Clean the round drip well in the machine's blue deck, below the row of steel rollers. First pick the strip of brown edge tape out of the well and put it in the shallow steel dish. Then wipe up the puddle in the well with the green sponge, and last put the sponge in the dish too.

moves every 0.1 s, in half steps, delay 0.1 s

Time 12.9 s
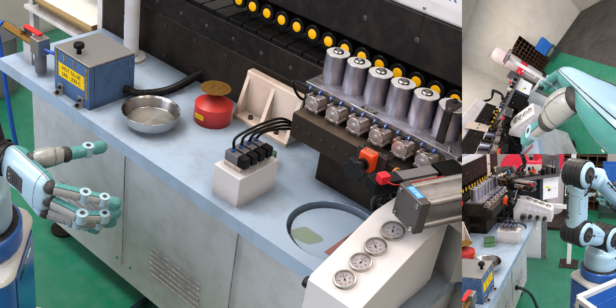C533 R467685508596506528527517405115t518487647i525624648m505625649r485625645l467623622e381628614

hold
Rm500498500
Ri497500500m500477498r500488501l500497501
Ri495500500m500448482r500451492l502474508
Ri494500499m502437454r502430465l507437495
R500500500m503455450r503442437l509429462
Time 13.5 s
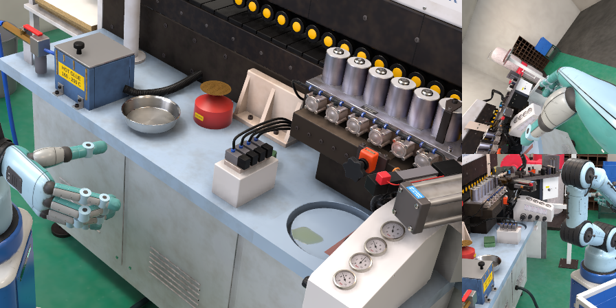C533 R467685508596506528527517405091t518487647i520622649m505570628r485573634l469590630e381628614

Ri498502499m502482465r503474446l506455446
Rl501488458
Rm500499492l500501484
Rr500500498l500502494
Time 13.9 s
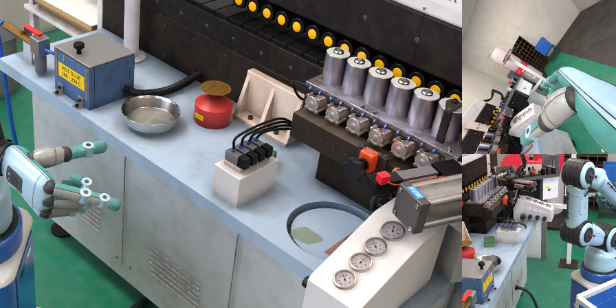C533 R467685508596506528527517405082t518487647i518621649m507552592r488547580l474545575e381628614

Rl500501496
R500504500499498503500l501500498
R504510503499496507500l501500499
R507518505499494512500
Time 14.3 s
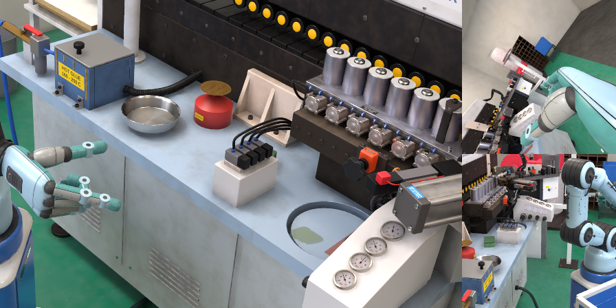C533 R467686508595508529527517405082t518487647i518621649m507552589r488547579l475546571e381627613

R512526509500492516500
R514536513498488522500
R516544517497484529500
R515550519496482534500
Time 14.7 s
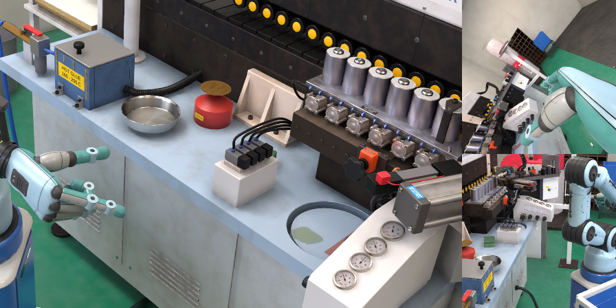C533 R470692511591520536532521407082t518487647i518621649m507552589r488547579l475546571e379625610

R513556520493478538500
R511564521489476542500e482462450
R509570520486472546500
R505572518482470551500
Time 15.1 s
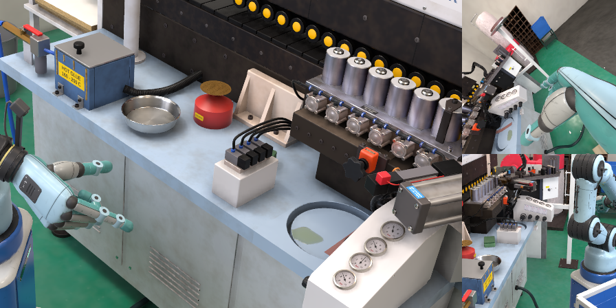C533 R471702514581539544537523410082t518487647i518621649m507552589r488547579l475546571e377620603

R502572512476466553500
R499570507472464554500
R498568501465460553500
R496564493462456552500e504454418
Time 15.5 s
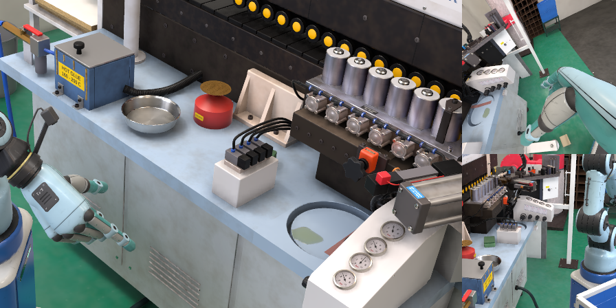C533 R470717516552569550549523416082t518487647i518621649m507552589r488547579l475546571e375614592

R499558482457454550500e513454414
R506552474450450547500e521454412
R516544466446446543500
R528534460444444539500
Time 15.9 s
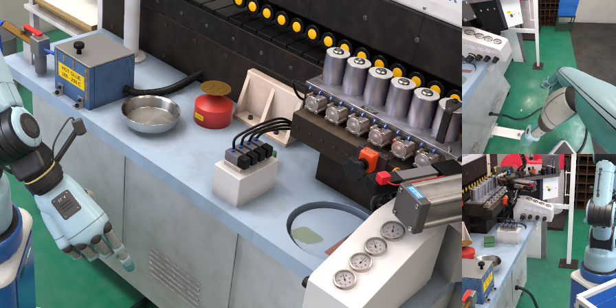C533 R469726512518591537566517427082t518487647i518621649m507552589r488547579l475546571e377606578

R542526455441440534500
R560518454438438529500
R578508458437434522500
R596500467438432515500
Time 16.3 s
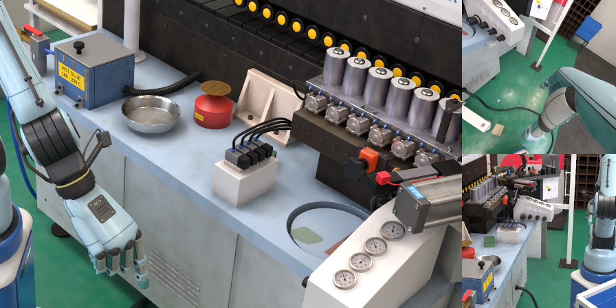C533 R476729504496599511583509446082t518487647i518621649m507552589r488547579l475546571e385602565

R611496479442430511500e570480440
R623492493444428505500e575484446
R634490510446428502500e577488454
R639488527451428497500e578494463
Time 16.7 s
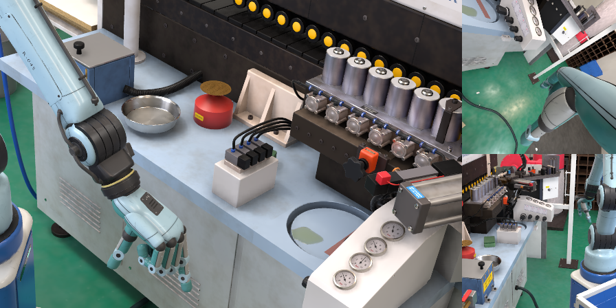C533 R497728500494596473599502485082t518487647i518621649m507552589r488547579l475546571e397598555

R643488546455428492500e577498470
R641490563459430490500
R636492579464432488500
R628494590468434487500
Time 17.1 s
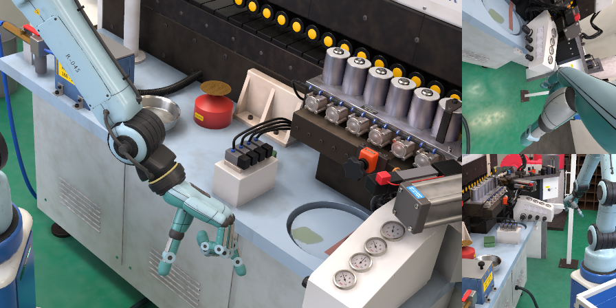C533 R517726506510588454598499519082t518487647i518621649m507552589r488547579l475546571e409598551

R616498597474436489500
R602500597478440489500
R587502594483446489500
R573504590485452490500
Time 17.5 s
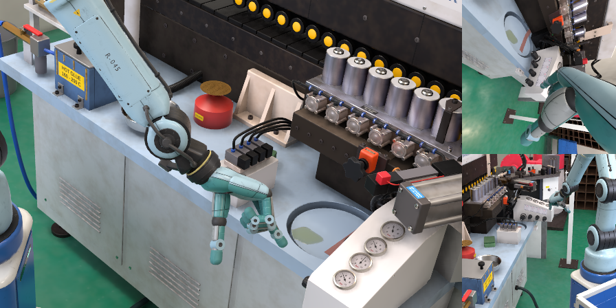C533 R536725521530580448586500551082t518487647i518621649m507552589r488547579l475546571e419599550

R560504581488458491500
R547504570492466493500
R535506556494472494500
R525504543497480495500
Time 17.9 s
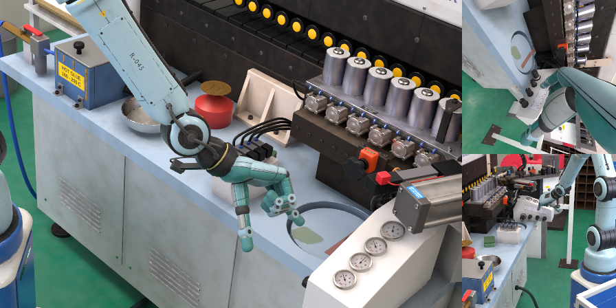C533 R545725533544575451574501568082t518487647i518621649m507552589r488547579l475546571e426600551

R514504526498486496500
R508500514
hold
hold
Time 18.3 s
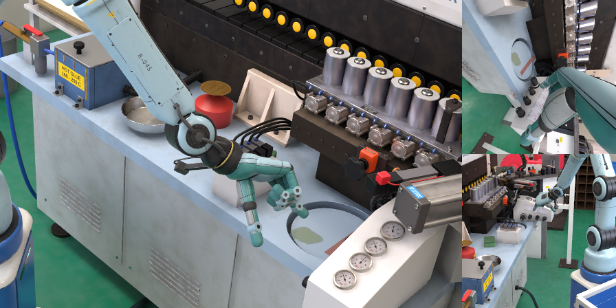C533 R547726537548574453569500572082t518487647i518621649m507552589r488547579l475546571e428601551

hold
hold
hold
hold
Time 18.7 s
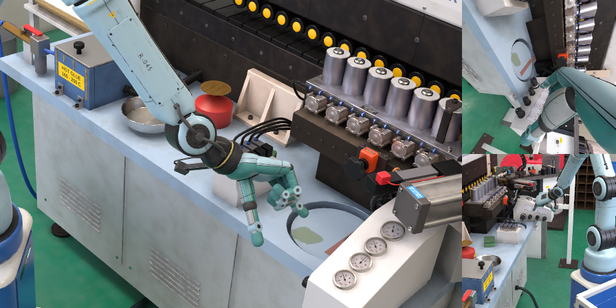C533 R547726537548574453569500572082t518487647i518621649m507552589r488547579l475546571e428601551

hold
hold
hold
hold
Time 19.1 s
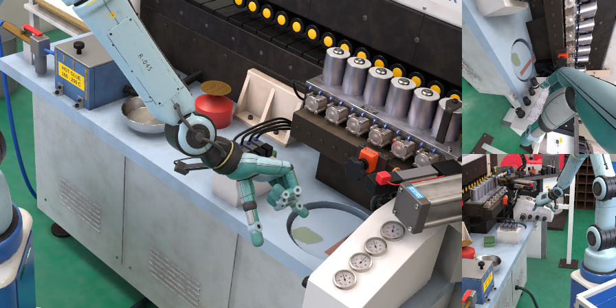C533 R547726537548574453569500572082t518487647i518621649m507552589r488547579l475546571e428601551

hold
hold
hold
hold
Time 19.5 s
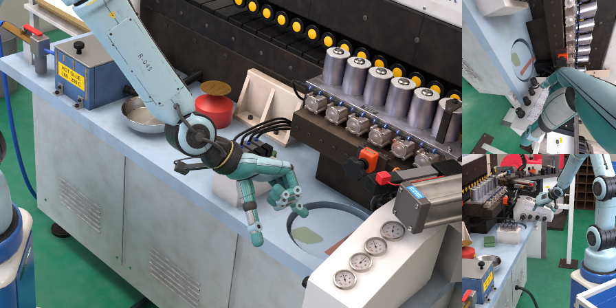C533 R547726537548574453569500572082t518487647i518621649m507552589r488547579l475546571e428601551

hold
hold
hold
hold
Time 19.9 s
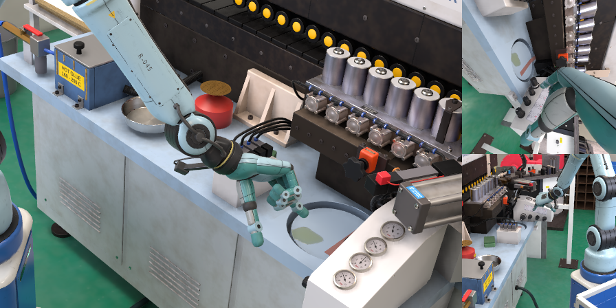C533 R547726537548574453569500572082t518487647i518621649m507552589r488547579l475546571e428601551

hold
hold
hold
hold
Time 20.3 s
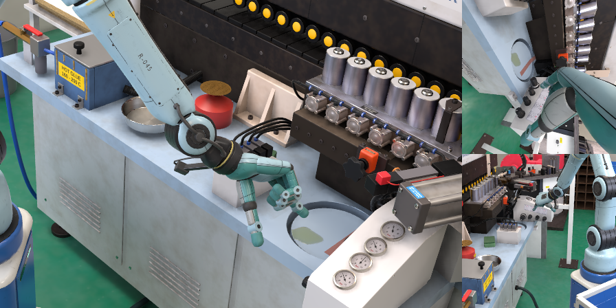C533 R547726537548574453569500572082t518487647i518621649m507552589r488547579l475546571e428601551

hold
hold
hold
hold
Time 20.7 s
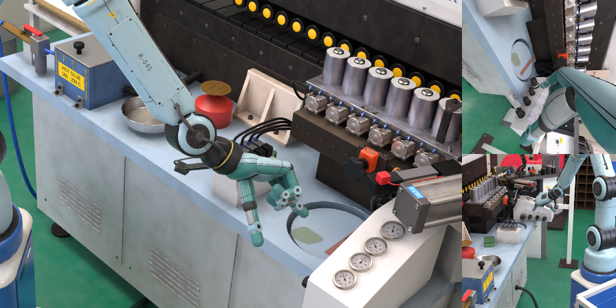C533 R547726537548574453569500572082t518487647i518621649m507552589r488547579l475546571e428601551

hold
hold
hold
hold
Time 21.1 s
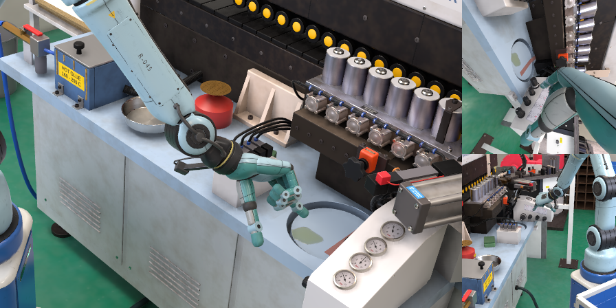C533 R547726537548574453569500572082t518487647i518621649m507552589r488547579l475546571e428601551

hold
hold
hold
hold
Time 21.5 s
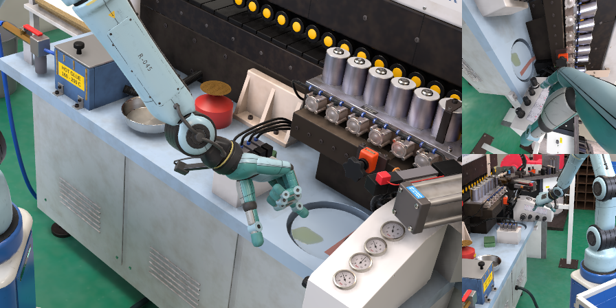C533 R547726537548574453569500572082t518487647i518621649m507552589r488547579l475546571e428601551

hold
hold
hold
hold
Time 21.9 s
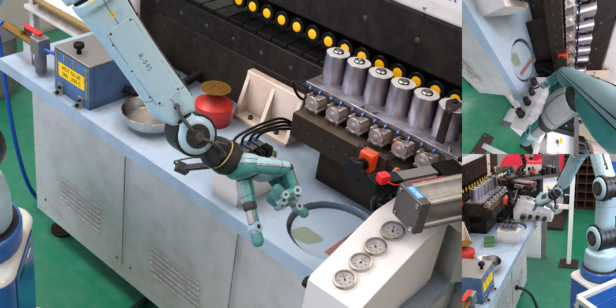C533 R547726537548574453569500572082t518487647i518621649m507552589r488547579l475546571e428601551

hold
hold
hold
hold
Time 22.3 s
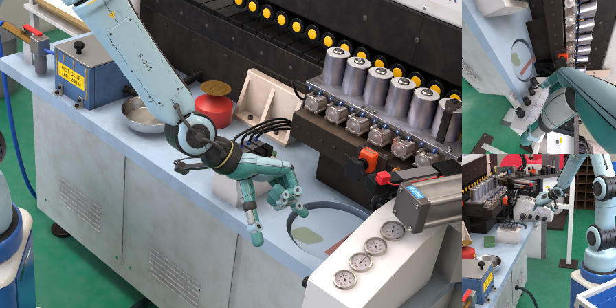C533 R547726537548574453569500572082t518487647i518621649m507552589r488547579l475546571e428601551

hold
hold
hold
hold
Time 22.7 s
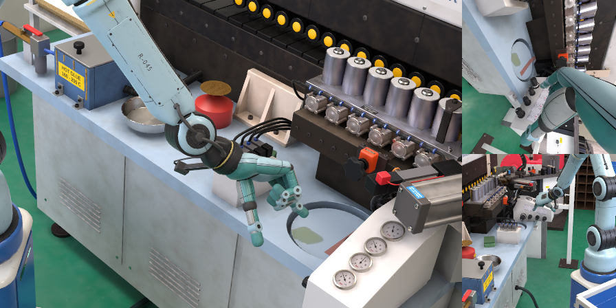C533 R547726537548574453569500572082t518487647i518621649m507552589r488547579l475546571e428601551

R515514510504500503500t500505501i500498500
R531528524507500505500t500508501i500495500
R550546539510500510500t500510501i500493500
R565556549514498513500t500510500i500494499
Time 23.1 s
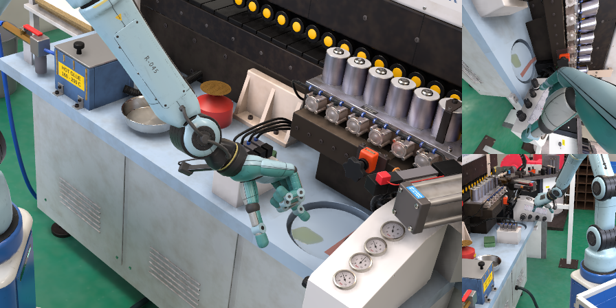C533 R552730541546578456569500572068t518497648i518612651m507552589r488547579l475546571e433602551

R573566556515498515500t500510500i500495498
R578570560517498516500t500511500i500494499
R577568559517498514500t500510500i500493500
R575564555517498514500t500504500
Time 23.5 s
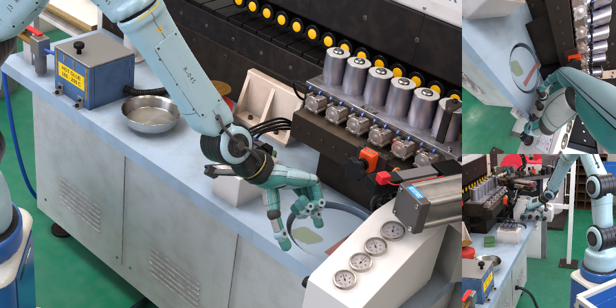C533 R564741550539585464569500573050t518510648i518604649m507552589r488547579l475546571e450608552

R569554549515500515500t500503500i500495500
R563548546514500513500i500498500
R559542543514500513500t500511500i500490500m500500497r500501497l500500498
R558538539513500511500t500501500i500498500m500500499r500501500l500500499
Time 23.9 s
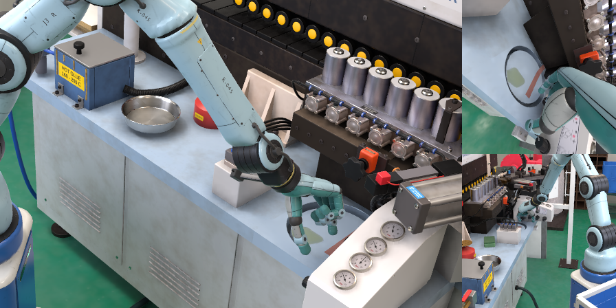C533 R573749557533589469569500572044t518513648i518599649m507552588r488548578l475546571e464614553

R553534535514500513500t500505500i500494500r500500499
R547530532514500513500t500496500i500504500r500500501l500500501
R539526527517500514500m500500501
R533522523517500514500
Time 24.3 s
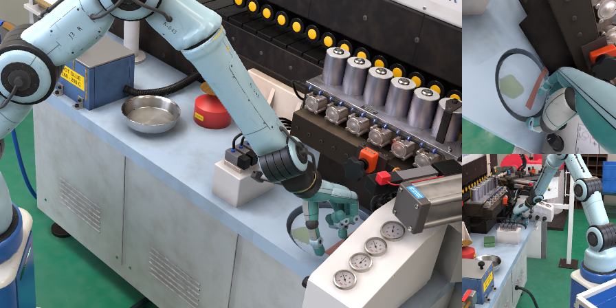C533 R581754563526594476569499572044t518514648i518598649m507552588r488548578l474546571e474620554

R525520521514500513500
R520518516510500510500
R513514511
R508512507
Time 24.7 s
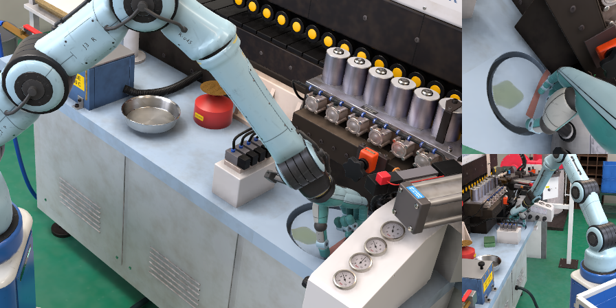C533 R584757566520596482569499572045t518513648i518599649m507552588r488548578l474546571e479624554

hold
hold
hold
Rt500502500i500499500
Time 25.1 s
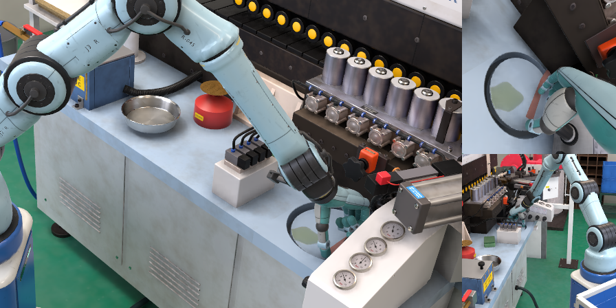C533 R585758567520597483569499572047t518511648i518599649m507552588r488548578l474546571e479624554

Rt500505500i500495500
hold
Ri500495500
Rt501505500i500495500
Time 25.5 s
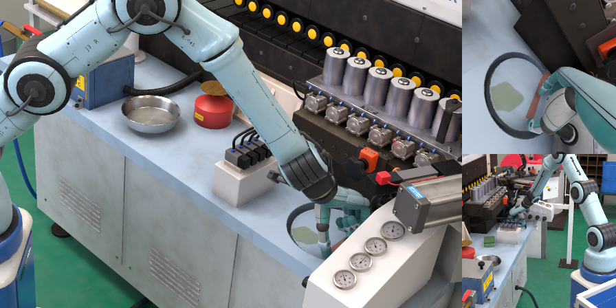C533 R585758567520596483569499572043t517513648i518595649m507552588r488548578l474546571e479624554

Ri500495500
Rt501505500i500495500
Rt501505500i501495500
Rt501505500i501495500
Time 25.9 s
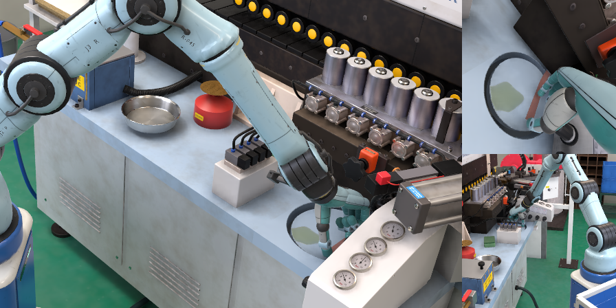C533 R585758567520596483569499572038t517516648i517591649m507552588r488548578l474546571e479624554

Rt501505500i501495500
Rt501505500i500495500
Rt501505500i500499500
Rt501505500i500501500
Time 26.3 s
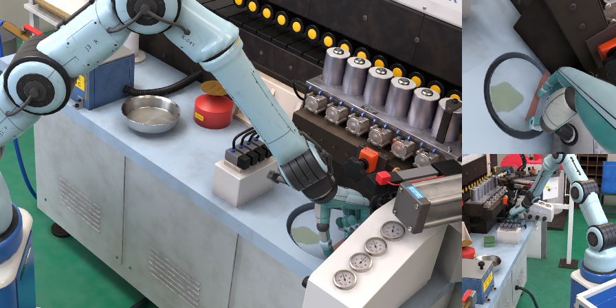C533 R585758567520596483569498572033t517519648i518589649m507552588r488548578l474546571e479624554

Rt501505500
Rt501506500
Rt501506500
Rt501506500
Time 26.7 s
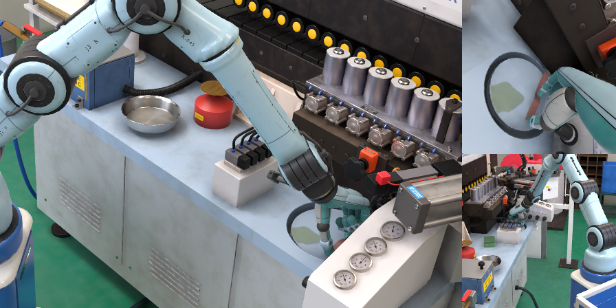C533 R585758567520596483569499572031t517522648i518590649m507552588r488548578l474546571e479624554

Rt501506500
Rt501506500
Rt501506500
Rt501507499
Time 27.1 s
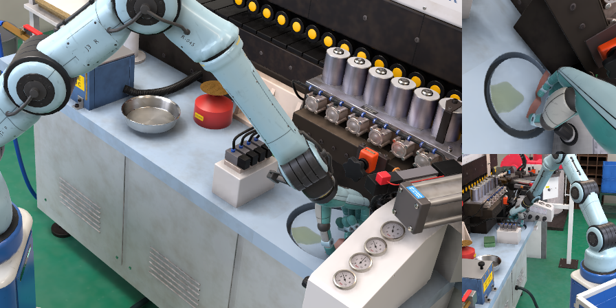C533 R585758567520596483569499572027t516526649i518590649m507552588r488548578l474546571e479624554

Rt502507499
Rt502503499i500499500
Rt502507498i501493499m500500499r500500499l501500499
Rm500500497r500500498l501500498
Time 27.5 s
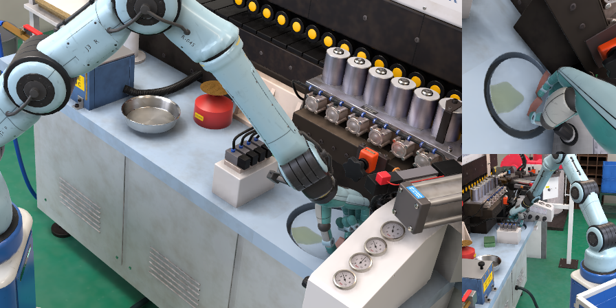C533 R585758567520596483569498572023t517530648i518589649m507552588r488548578l475546571e479624554

R496506497t501506499r500500497l500501497
R495506496m500500497
Rt501502500i500497500
R493506495497500499500t501502500r500501499
